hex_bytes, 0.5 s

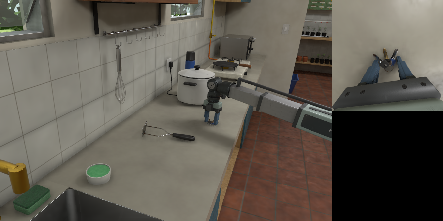R 273 615 1341, 0 100 0, 78 -1 -63, 49. Camera 627, 1 38 92, 100 -3 0

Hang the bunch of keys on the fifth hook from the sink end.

819674458A26799A44948
